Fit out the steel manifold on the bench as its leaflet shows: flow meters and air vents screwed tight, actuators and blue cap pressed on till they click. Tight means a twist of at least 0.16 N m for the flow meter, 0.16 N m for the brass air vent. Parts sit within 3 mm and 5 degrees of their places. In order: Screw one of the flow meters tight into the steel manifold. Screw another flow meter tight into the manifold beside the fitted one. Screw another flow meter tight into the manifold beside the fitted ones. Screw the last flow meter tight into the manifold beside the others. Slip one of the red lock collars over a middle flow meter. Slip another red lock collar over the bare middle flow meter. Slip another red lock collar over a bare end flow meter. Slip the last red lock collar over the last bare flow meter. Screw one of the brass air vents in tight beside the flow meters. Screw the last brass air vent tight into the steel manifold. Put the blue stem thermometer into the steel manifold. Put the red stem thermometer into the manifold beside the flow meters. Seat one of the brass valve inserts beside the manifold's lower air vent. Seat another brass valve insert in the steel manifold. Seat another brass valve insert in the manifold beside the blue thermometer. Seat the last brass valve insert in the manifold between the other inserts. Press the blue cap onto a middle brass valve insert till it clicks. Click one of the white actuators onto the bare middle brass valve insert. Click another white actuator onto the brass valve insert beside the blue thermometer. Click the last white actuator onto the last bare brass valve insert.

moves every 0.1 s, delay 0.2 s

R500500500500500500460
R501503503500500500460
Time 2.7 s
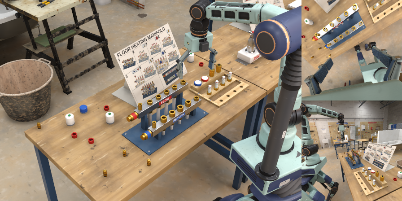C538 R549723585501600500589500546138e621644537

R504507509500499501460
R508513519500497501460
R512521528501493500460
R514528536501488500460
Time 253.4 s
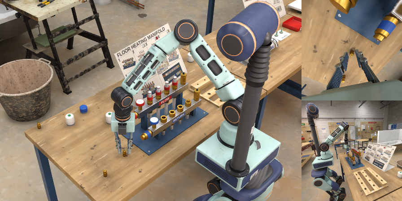C538 R474798550500600500600500499029e535678588

hold
hold
hold
hold
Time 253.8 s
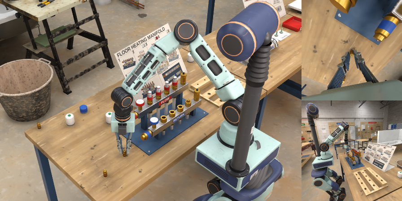C538 R474798550500600500600500499013e535678588

hold
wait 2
R500492500
R500483500
R502469502e517486501
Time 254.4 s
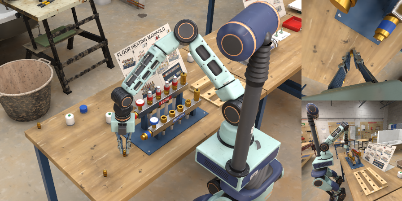C538 R474798550500600500600500499013e536677588

R506457505e525481501
R513451511e534476500
R520452516e540475499
R528457522e546476499
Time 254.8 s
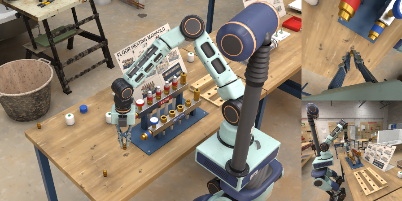C538 R476783552499600500600501499013e547669588

R534466527e550478498
R539474531500500499500e551481498
R542481534e552485498
R545489536e551490498
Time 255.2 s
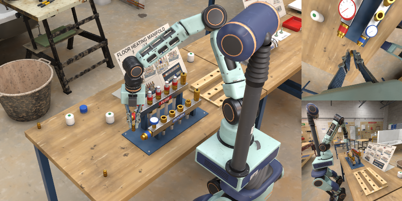C538 R488766562498600500600502499013e569658587

R545495536e548495499
R546500536e547500502
R545505536e544504505
R542511534e539507505
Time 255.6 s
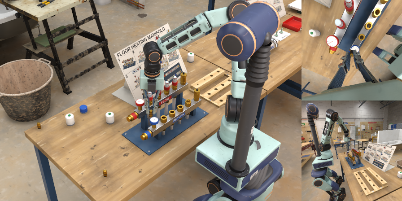C538 R508761577499600499600501499013e591656586

R537514530e532508505
R525514520e519506504
R515513511e508503502
R506508504e501500500
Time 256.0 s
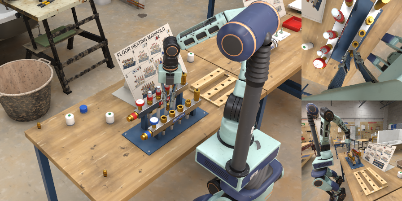C538 R525766591499600499600501499013e606659589

hold
hold
hold
R499503501501500500500
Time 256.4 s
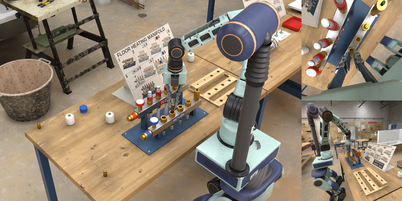C538 R527769593500600499600500499013e606659589

R498507501
R498508500
R500508500
R500510500
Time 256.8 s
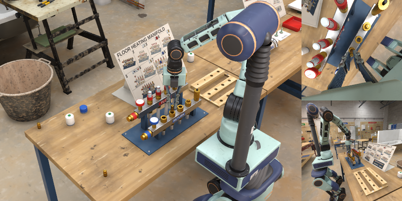C538 R527771593500600500600500499013e604659589

R500513500500500500500
R500512500
R500508500
hold
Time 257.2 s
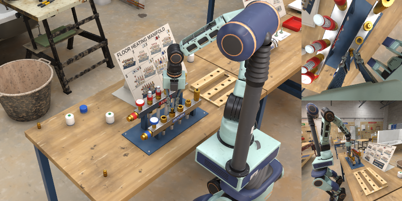C538 R527776593500600500600500499013e601659590

hold
R500500500500500500510
R500500500500500500509
hold
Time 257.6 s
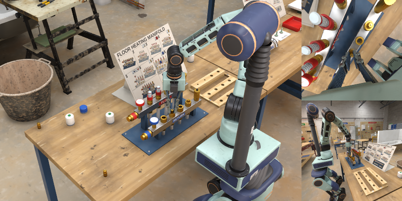C538 R527777593500600500600500499015e601659591

hold
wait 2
R500493500e503501500
R499484499500500499507e506499497
R495476495e505497493
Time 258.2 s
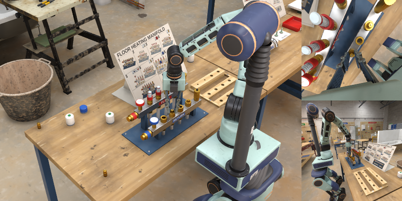C538 R527776593500600500600500499022e601659591

R488473488500499500500e499495492
R476478476500498500500e483493493
R466487465500497499500e466492494
R459496459500496499500e456494495
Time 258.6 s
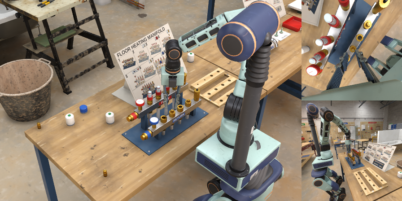C538 R523766589500600501600500500029e600657587

R458501458500495500500e453497497
R459505459499495501500e453502499
R460508459499496501500e452506500
R460511458499496501500e450510501
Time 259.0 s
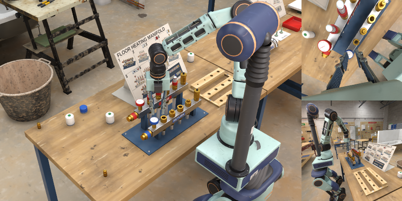C538 R506764571502600501600498507029e579656585

R460512459500495501500e449514500
R459514460500495501500e449518498
R460516461499496501500e450520495
R460518460499496501500e450523491
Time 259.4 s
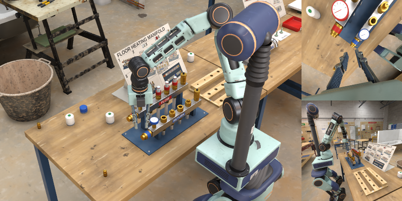C538 R488769553502600501599498514029e556662585

R461520461500496502500e452525488
R462523461500495502500e453527485
R463525464499496501500e456528482
R465529466499497501500e459530480
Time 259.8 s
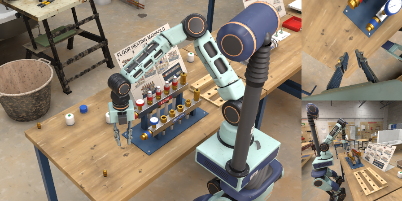C538 R471777536502600501598498520029e534673579

R470530471500497501500e466529481
R480526481e478522488
R490519492
R497511499
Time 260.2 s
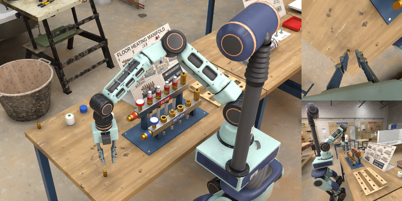C538 R457789522502600501597497525029e518685571

hold
hold
hold
R499506502499500501500
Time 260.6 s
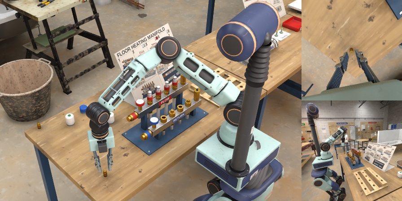C538 R456793521501600501597498525029e517687570

R499511503
R500513502
R500511500500500501500
hold
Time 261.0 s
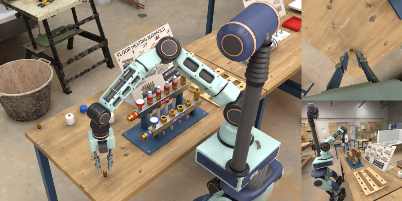C538 R455796522500600500597500525029e517688571

R500502500
hold
R500500500500500500471
hold
hold
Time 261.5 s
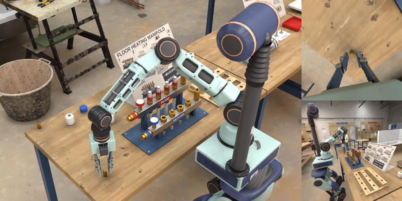C538 R456798521500600500597500525029e516688571

hold
hold
hold
hold
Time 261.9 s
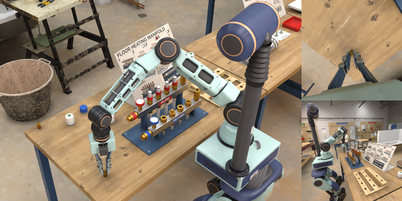C538 R455798521500600500597500525013e516688571

hold
R500492500
R501482501
R505469506e513485507
R511460512e521479512
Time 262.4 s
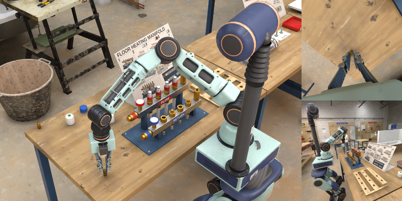C538 R456795522499600500597501525013e518686571

R520457520e530472515
R528459527e538470517
R533466533e543471518
R536472536e545474517
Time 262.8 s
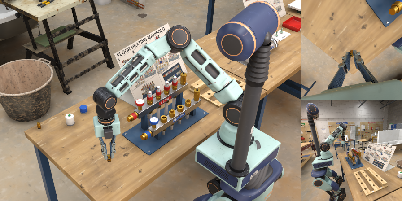C538 R464777530498600500597501525013e531674578

R537477537e547477516
R539481538e549479513
R539484540e549482510
R541487541e551484508
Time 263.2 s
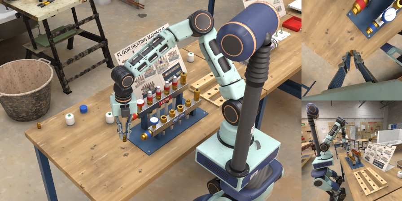C538 R480766546498600500597502525013e553663584

R541491541e550488507
R541494541e549492506
R541497542e548497507
R541501542e546502508
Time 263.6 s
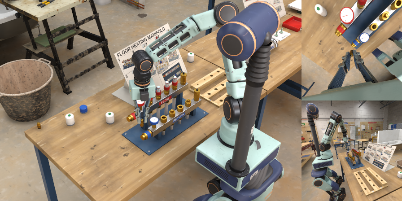C538 R498762564499600500597501525013e576657588

R539508539e541505510
R533514534e532507509
R521516522e517505506
R510515510e504503504
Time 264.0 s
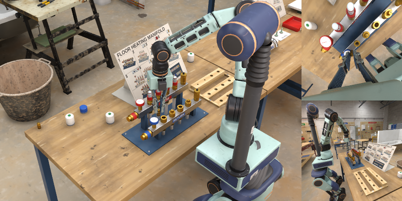C538 R514765581499600499597501525013e595659592

R503509504e498501501
Re499500500
hold
hold
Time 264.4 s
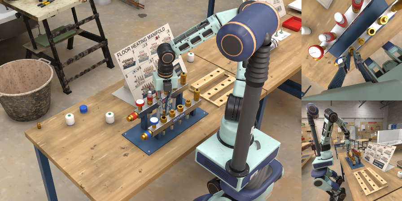C538 R517769583500600500597500525013e595660593

R500504499
R500507499501500499500
R500507500
R499507500
R500511500
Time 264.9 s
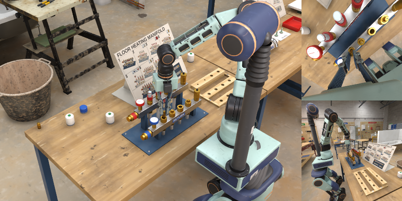C538 R517771583501600501597499525013e593660592

R500514500
R500511500
R501507500
R500503500
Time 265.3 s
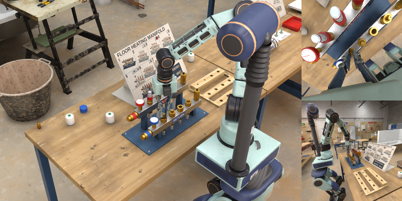C538 R517776583501600501597499525013e591660594

R500501500e501503504
Re501503504
hold
R500501500500500500510
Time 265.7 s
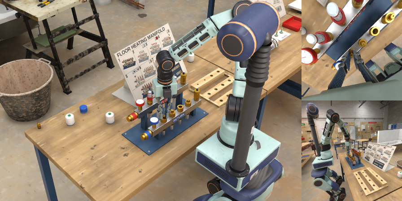C538 R517777583501600501597499525013e591661594

R500501500500500500509
hold
hold
hold
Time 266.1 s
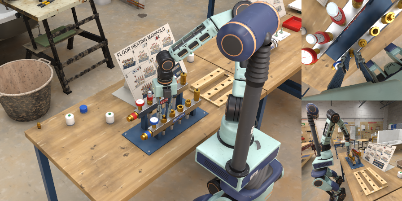C538 R517777583501600501597499525021e591661595

hold
R500495500499500500500
R500488500
R500479500
R500474500
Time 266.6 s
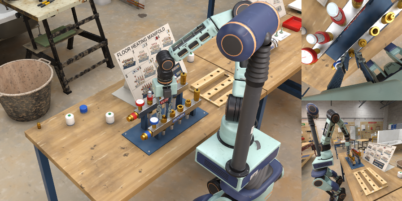C538 R517775583500600500597500525022e592661594

R500477500
R500485500
R500493500
hold
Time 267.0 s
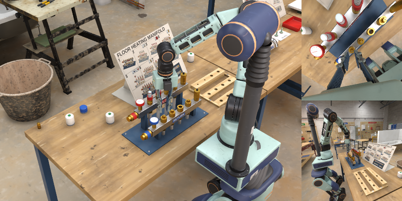C538 R517765583500600500597500525022e597659591

hold
hold
B500503500
B500508500
B499515500
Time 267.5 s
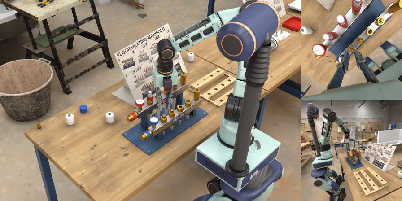C538 R517764583501600500597500525022e596659590

B499520500
B500525500
B500529500
B500532500
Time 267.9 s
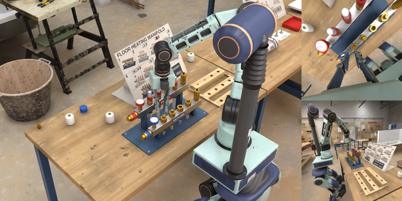C538 R512764578500600500597500525022e591659585

B500534500
B500535500
B500535500
B499534500
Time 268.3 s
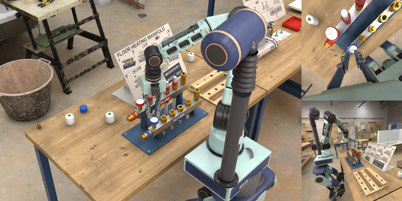C538 R502764568500600500597500525022e580659574

B499531500
B500528500
B500523500
B500519500
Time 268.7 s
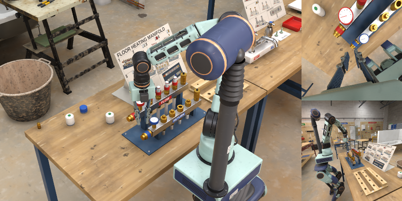C538 R492764558501600500597499525022e570659565

B500513500
B500507500
hold
hold
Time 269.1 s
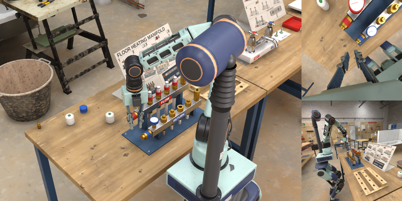C538 R486764553501600500597499525022e566659560

hold
hold
R492501503500500500507
R482503506500499500500
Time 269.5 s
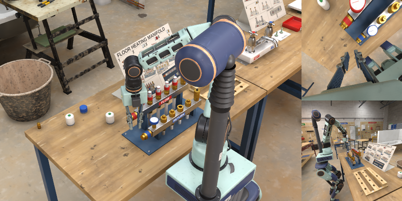C538 R486764553501600500597500525022e566659560

R467506511500495500500e470510516
R455508515500490500500e460518525
R447510518500485500500e454525528
R445510519500481501500e454530527
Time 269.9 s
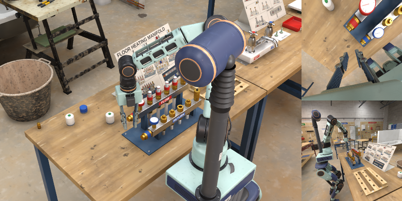C538 R476766556501600499595499530029e553664567

R444510519501479501500e454534523
R444511520501479502500e454535517
R444511520503479503500e457532510
R443510520505480505500e460528504
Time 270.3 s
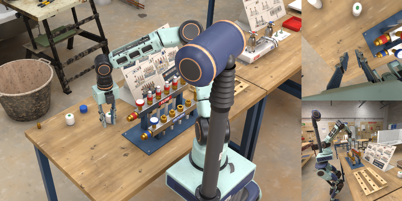C538 R452771564501600499583499556029e532678577

R443510520507483507500e465524500
R443511520509486510500e470520497
R442511520509489512500e474518495
R442511520509492513500e475519495
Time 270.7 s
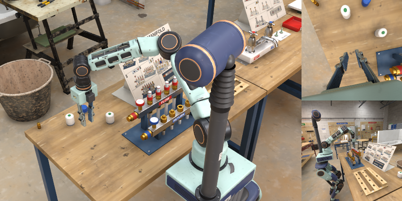C538 R427776573494600505565500576029e515690578

R442511521509494513500e475521494
R442511521508495513500e475522493
R442512521508496513500e474525491
R443513521507496512500e473528488
